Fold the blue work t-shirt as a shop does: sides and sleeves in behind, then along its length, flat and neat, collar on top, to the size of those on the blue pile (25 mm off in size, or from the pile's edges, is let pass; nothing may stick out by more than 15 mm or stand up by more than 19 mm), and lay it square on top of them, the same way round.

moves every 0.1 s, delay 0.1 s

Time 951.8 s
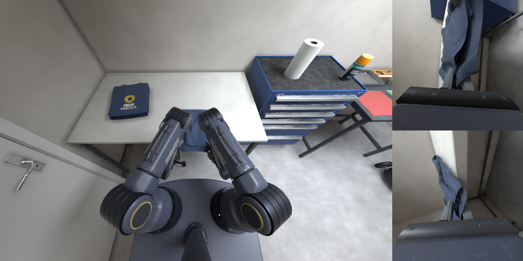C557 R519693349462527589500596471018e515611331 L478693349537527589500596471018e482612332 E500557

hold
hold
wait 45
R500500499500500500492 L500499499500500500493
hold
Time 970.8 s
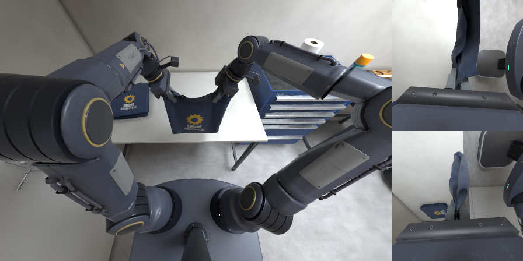C557 R519604354463592510500511401008e589547287 L478604354538592510501511401008e460533272 E500557

R499496480 L499497480e507498484
R500497482 L500497481e507499485
R500498482 L500497482e504499485
R500497482 L499497482499500500500e504499486
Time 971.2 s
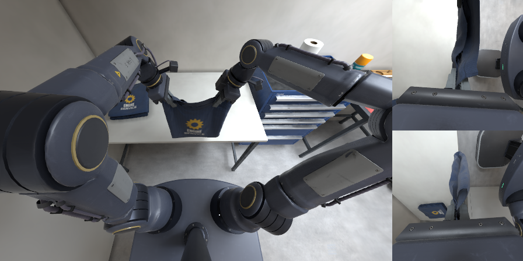C557 R519603347463592510500511401008e589544280 L478603346538592510501511401008e462532265 E500557

R499497484 L499497484e505500487
R499498487 L500498486e505500489
R500498489 L500499489e502500491
R500498491 L499498491
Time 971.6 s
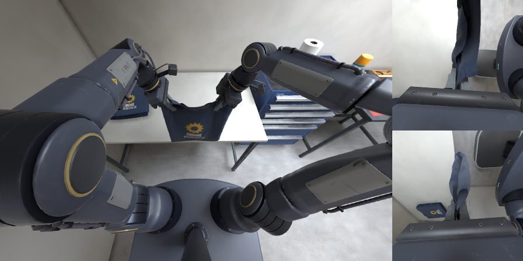C557 R519603341463592510501511401008e588541273 L478603341538592510501510401008e464531259 E500557

R500499494 L499498494
hold
hold
R499499499
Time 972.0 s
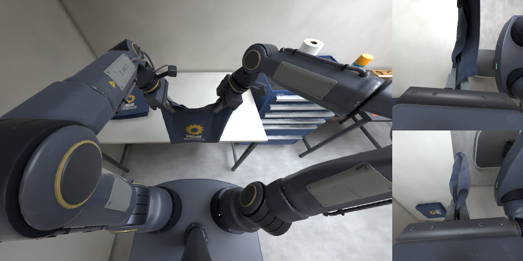C557 R519602339462592510500511401008e587540271 L478602339538592510501510401008e463531257 E500557

hold
hold
hold
hold
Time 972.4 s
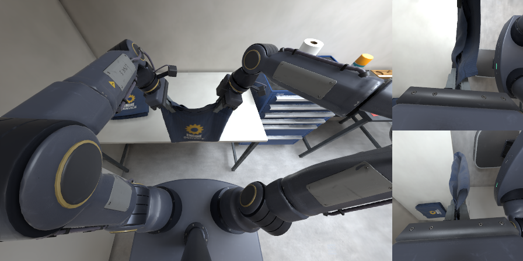C557 R519602339462592510501511401008e587540271 L478602339537592510501510401008e463531257 E500557

hold
hold
hold
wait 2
B504504502
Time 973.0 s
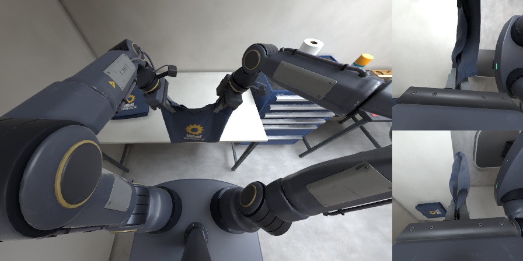C557 R519602339462592510500511401008e587540271 L478602339538592510501510401008e463531257 E500557

B510510504
B518517507
B525523510
B531529513
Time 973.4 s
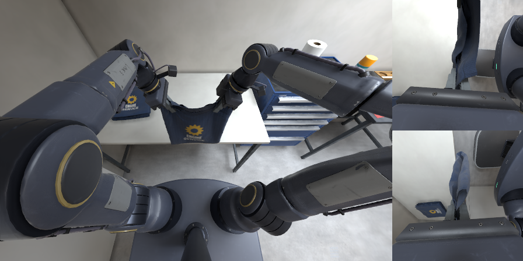C557 R519602339462592510500511401008e587540272 L478602339537592510501511401008e462531258 E500557

B536535515
B541540517
B545544519
B549548521
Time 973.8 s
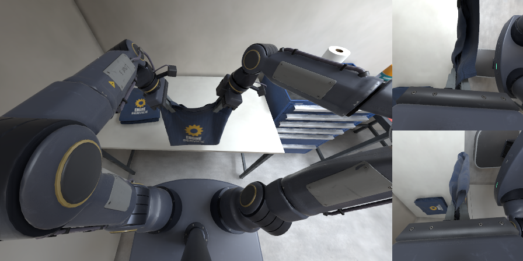C557 R519602339462592510501511401008e587540271 L478602339537592510501510401008e463531257 E500557

B550549521
B552550521
B551550521
B550549521
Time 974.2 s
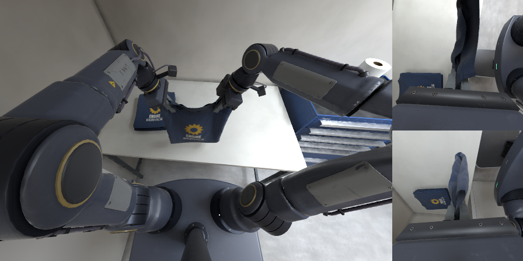C557 R519602339462592510500511401008e587540271 L478602339537592510501510401008e463531257 E500557

B549548521
B545543519
B542541518
B538536516
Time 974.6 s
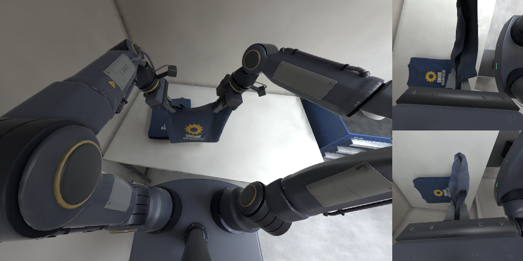C557 R519602339463592510500510401008e588540270 L478602339538592510500510401008e463531256 E500557

B532530513
B526525511
B519519508
R501499498 B512512505
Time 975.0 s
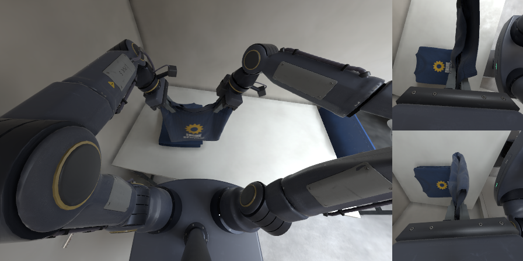C557 R519602339463592510500510401008e588540270 L478602339538592510500510401008e463531256 E500557

hold
hold
hold
hold
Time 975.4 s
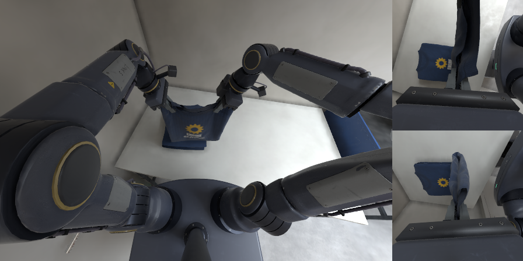C557 R519602339463592510500511401008e587540270 L478602339538592510500510401008e463531256 E500557

hold
hold
hold
hold
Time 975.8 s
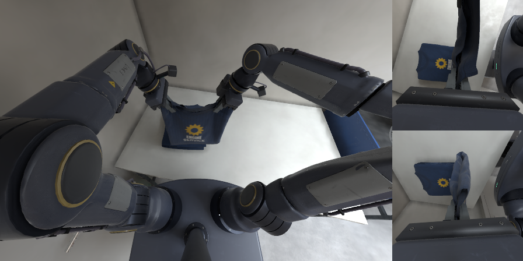C557 R519602339462592510500510401008e587540271 L478602339538592510501510401008e463531257 E500557

hold
hold
hold
hold
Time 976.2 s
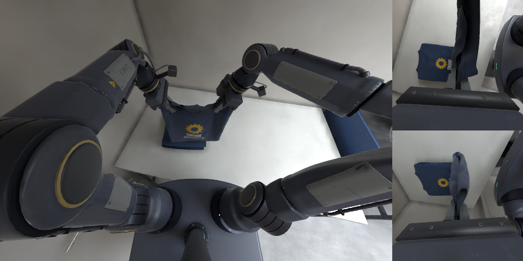C557 R519602339462592510500511401008e587540271 L478602339538592510500510401008e463531257 E500557

hold
hold
hold
hold
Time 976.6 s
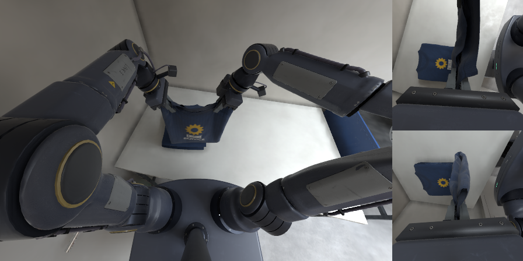C557 R519602339462592510500511401008e587540271 L478602339538592510500510401008e463531257 E500557

hold
hold
hold
hold
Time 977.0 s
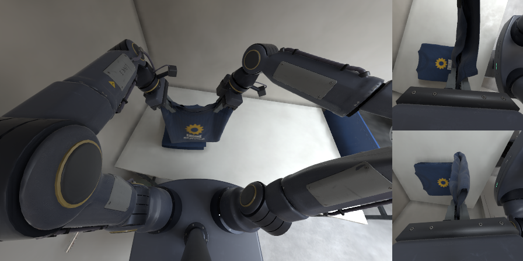C557 R519602339462592510500511401008e587540271 L478602339538592510500510401008e463531257 E500557

hold
R498499497 L498499497
R496500495 L496500495
R494500494 L494500494
R494499493 L493500494e504501498
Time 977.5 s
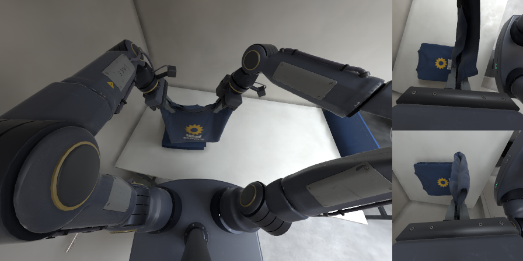C557 R518603338462592510500511401008e587540270 L478602338538592510500510401008e463531256 E500557

R493499493499500500500 L493500493e508501498
R493500492 L493500492499500500500e507501498
R492501492 L492500492e501500497
R491500491500501500500 L490501492e498500497
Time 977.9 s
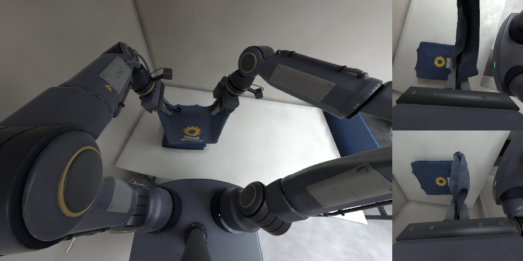C557 R516603336463592509500510400008e587540270 L475603336538592509500510400008e464531255 E500557

R490500491 L490501492500501500500e499500497
R490500491 L489501492e502501498
R489501491499500500500 L489502492499501500500e505501498
R488502491 L489502491e505501499
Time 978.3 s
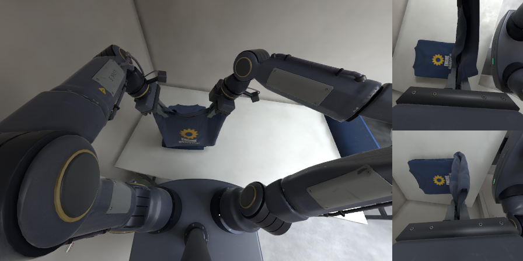C557 R512603333463592509499510400008e586539269 L471603333538592509500509400008e464531253 E500557

R487503491499500500500 L487503491e501500498
R485504491 L484504491499500501500e496499498
R484505491 L483506491
R483507491499501500500 L484507492499500500500
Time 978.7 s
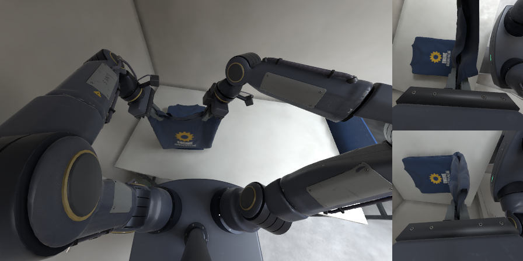C557 R507605330463592508499508400008e585540272 L465605330537592507499508400008e464531253 E500557

R486508492 L486508493
R489510494 L489510495499501500500e502500506
R494513498499500500500 L494513499e509501513
R498515503498500500500 L498515504498500500500e508501517
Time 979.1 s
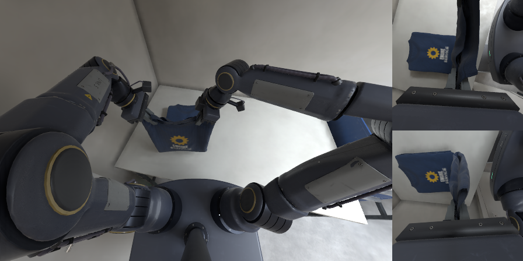C557 R501608327463593508498507400008e585540276 L460609328538592506498507400008e463531254 E500557

R500511508498500501500 L500511509
R500506512 L500505512499500500500
R500502515499500500500 L500501515499500500500
R500501517 L500501517
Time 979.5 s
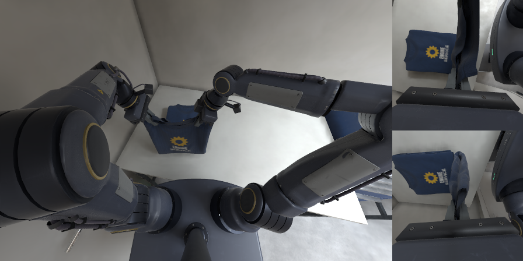C557 R500613330462592506498505400008e585542282 L459613331538593504498505400008e465532260 E500557

R500501519499500500500 L500501519499500500500
R501502518499500500500 L501501518499500500500
R500503516499500500500 L501503516
R500505515 L500505515499500500500
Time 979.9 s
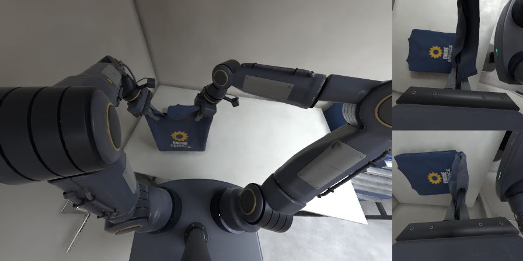C557 R501614338463593504498503400008e584545289 L459614339538593502498503400008e465533269 E500557

R500506515 L500506514
R501507515499500500500 L500507514
R501507513 L500507513
R500507512 L500507513499500500500
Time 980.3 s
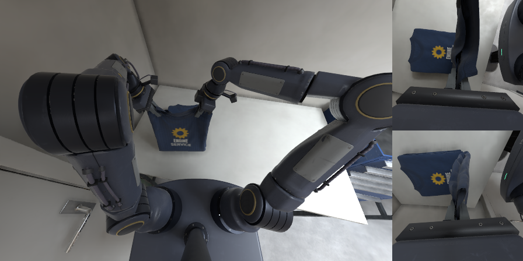C557 R501617345463593503498502400008e583549296 L460617345537593501498502400008e467535277 E500557

R500507512 L500507512
R500507512 L500507511
R500507511 L500507511
R500506509499500500500 L500507510500499500500
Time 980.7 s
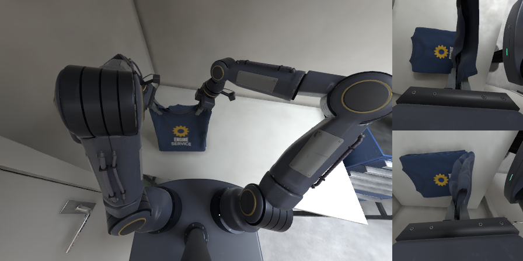C557 R501620350463593502498502400008e583551300 L460620351537593500498501400008e468538284 E500557

R500506509 L500507509
R500506508 L500505508
R500506507 L500505507
R500505506 L500505506
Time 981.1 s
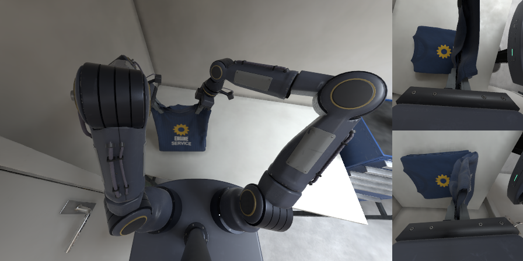C557 R501623354463593501498501400008e582554304 L460623355537593500498501400008e469540289 E500557

R500505505 L500505505499500500500
R500504505 L500504505
R500504505 L500504504
R500503504499500500500 L500503503
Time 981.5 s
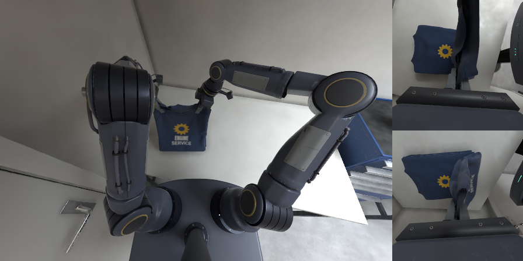C557 R501626357463593501498501400008e581556306 L460626358537593499498500400008e469542293 E500557

hold
R500500499
hold
hold
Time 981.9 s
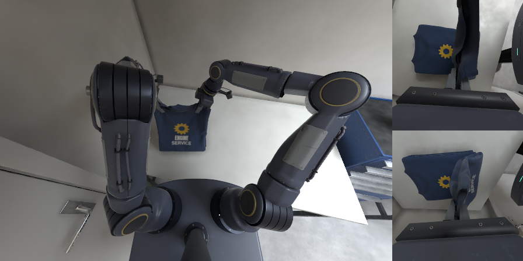C557 R501627358463593501498500400008e581557308 L460627359537593499498500400008e470543294 E500557

hold
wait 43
R500501502 L500501502
R500504506 L500504506
R500506509 L500506509
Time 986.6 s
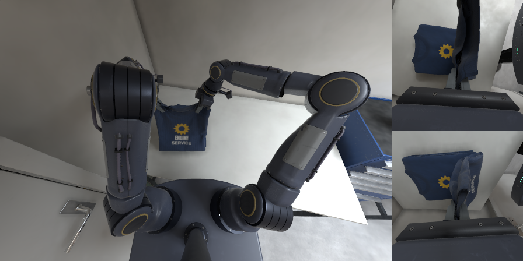C557 R501627359463593501498500400008e581557308 L460627360537593499498500400008e470543294 E500557

R500507510 L500507510
R500508511 L500508511
R500509512 L500509512
R501511514 L500511515
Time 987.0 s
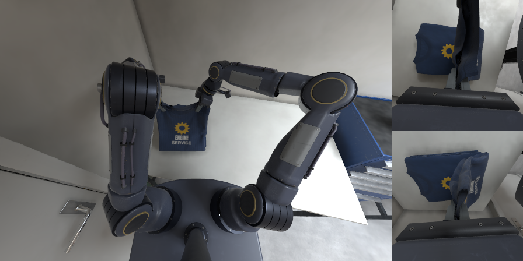C557 R501631364463593500498500400008e580560311 L460631365537593499498500400008e470546299 E500557

R501512516e498515514 L500512516
R500513517 L501513516
R500514517 L500514517
R500516517 L500516518
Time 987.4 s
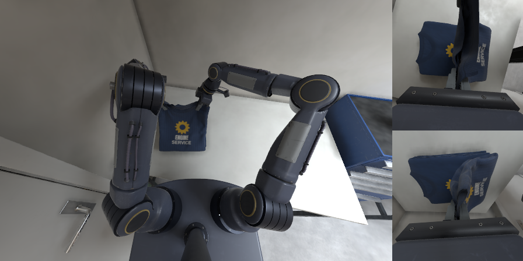C557 R501636371463593500498500400008e579565316 L460636372537593499498500400008e470551306 E500557

R500517517 L500517518
R501518518 L501518518
R501519518 L500518518
R500519518 L500519517
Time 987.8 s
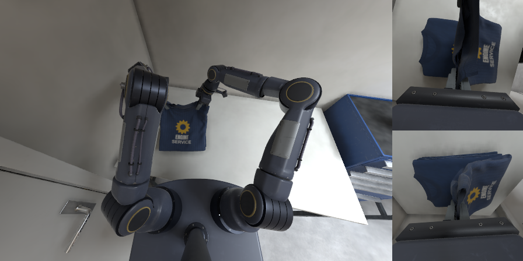C557 R501644379463593500498500400008e576571322 L460644380537593499498500400008e469558313 E500557

R500519517 L500519517
R500519517 L500519517
R501519516 L500519516
R501518516 L500519516
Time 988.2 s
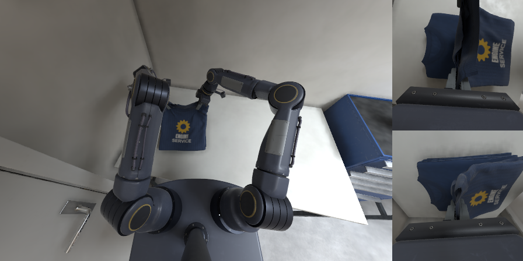C557 R501652386463593500498499400008e573578327 L460652387537593499498500400008e468566320 E500557

R501518515 L501518515
R500517513 L501516513
R500516512501500500500 L500516512
R500514511 L500515511
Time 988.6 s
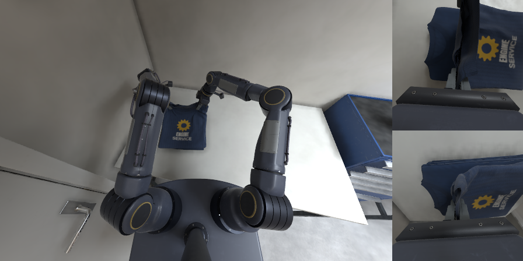C557 R502660393463593500498499400008e570586331 L461660394537593499498500400008e466575326 E500557

R500514510 L500514509
R500513508 L500512508
R500512506 L500511507
R500509505 L500510505
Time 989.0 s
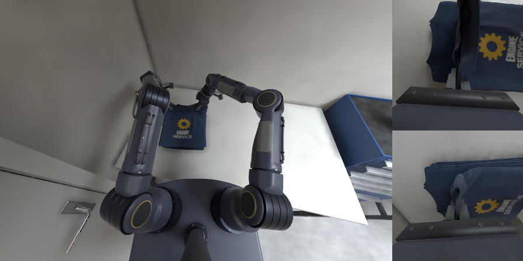C557 R502666397463593501498500400008e567591333 L461666398537593499498500400008e465581330 E500557

R500507504 L500507504
R501503502 L500504502
R501501500 L500501500
hold
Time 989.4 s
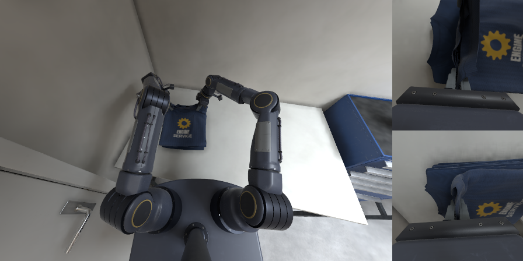C557 R502669399463593501498500400008e565594334 L461669400537593499498500400008e464585331 E500557

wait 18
R500501500 L500500500
R500502501499500500500 L500501501499500500500
R500503502498500500500 L500503502
R500504503498500500500 L500505502498500500500
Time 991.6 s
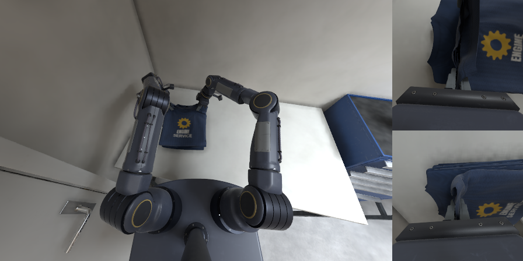C557 R502669399463593500498500400008e565595335 L461669400537593499498499400008e463586332 E500557

R500505503498500500500 L501506503498500500500
R500506503498500500500 L500506503498500500500
R500506504498500500500 L500506504498500500500
R500507504498500500500 L500506504497500500500
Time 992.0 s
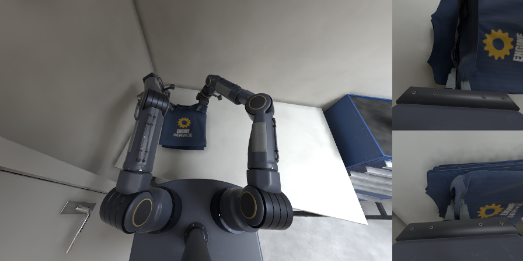C557 R502672401462593497498496400008e562599336 L461672402537593496498497400008e462590334 E500557

R500506503498500500500 L500506503
R500506502498500500500 L500506502498500500500
R500505502 L500504502498500500500
R500504502499500500505 L500504501498500500505
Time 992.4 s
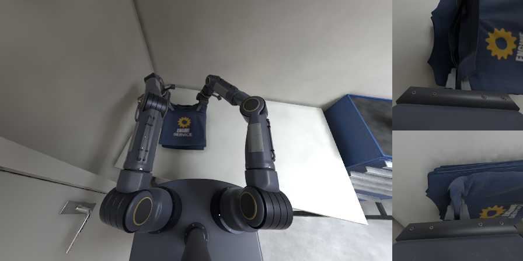C557 R502674403462592494498493400008e558603337 L461674404537592493498493400008e459596336 E500557

R500503501 L500503501
R501502501500500499514 L500502502501500500514
R501502504501500499500 L500501504
R500500507502500500520 L501499506502500500518
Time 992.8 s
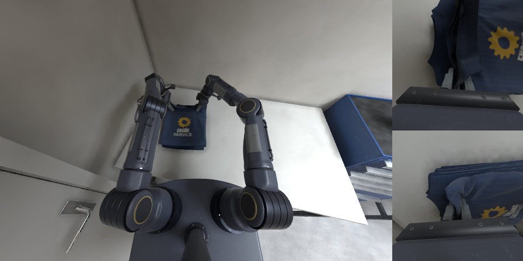C557 R502675404462592493498491400020e556605338 L461676405537592491498491400022e457599336 E500557

R500499509504500500500 L500499508504500500500
R500499509505500500522 L500499509505500500522
R500498509506500500500 L500498510506500500500
R501497509507500500522 L501498509507500500522
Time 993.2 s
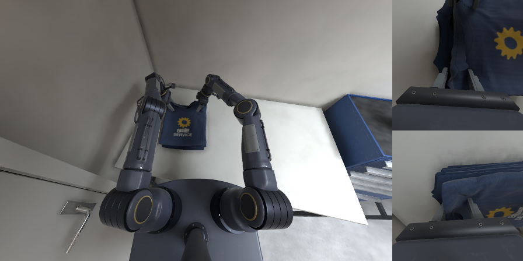C557 R502676408462593497498496400054e554607338 L461676408537593495498496400054e456601337 E500557

R501496509508500500500 L501496509508500500500
R501497508507500500518 L501496508507500500518
R500497506506500500500 L500497507506500500500
R500497505505500500500 L500498505505500500500
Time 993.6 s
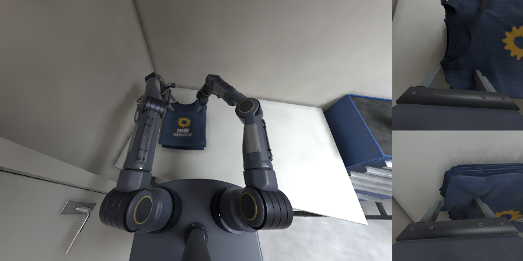C557 R502675412462592506498506400090e555605338 L461675413537593504498506400090e457599336 E500557

R500497502504500500500 L500497502
L500498499502500500500
hold
hold
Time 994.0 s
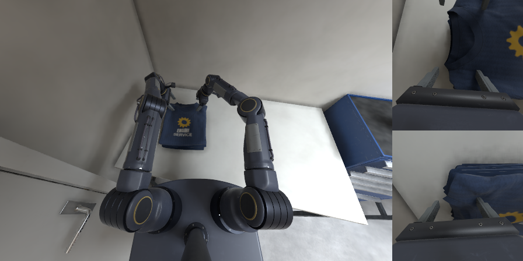C557 R502674413463592511498511401090e557604337 L461674414537592509498510401090e458598336 E500557

hold
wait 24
R501496499 L500496498
R502493499500500499500 L499493498
R502489499501500499500 L499489498501500501500
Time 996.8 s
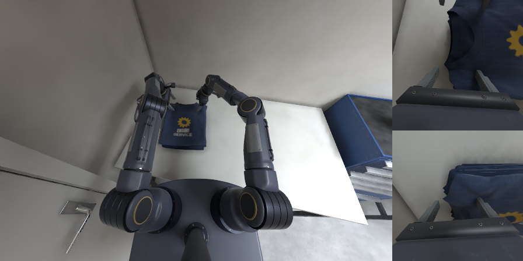C557 R502674413463592510498511401090e557603337 L461674414537592509498511401090e458597336 E500557

R502487498501500499500 L498487498
R503485497501501499500 L498484498502500501500
R503484497502501498504 L497483497502499502504
R504482495502500497500e505489497 L497482496502499503500
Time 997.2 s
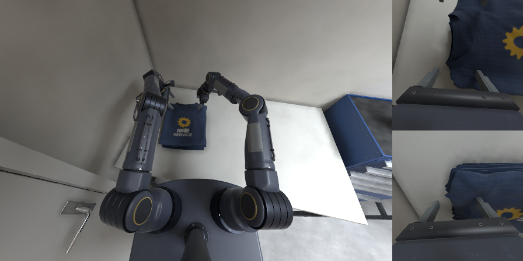C557 R503669413464593511498512401090e558600337 L460669414536593510498512401090e459593335 E500557

R505481493502500497507 L496481493502500503507
R506480491502501497500 L494481490502500503500
R505480488502501496503 L494480489502499504508
R505481486502500496500 L495482487502499504500
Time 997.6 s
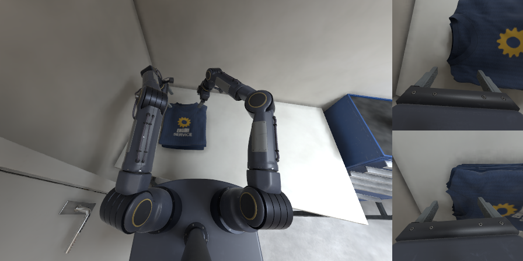C557 R505661411468594515498515401097e561592334 L458661412533594513498515401097e462585331 E500557

R504483486502500496503 L496483486502500504503
R504485486 L496485485
R502487485500500498503 L497486485501500502503
R503488485500501498500 L498489485500499502500
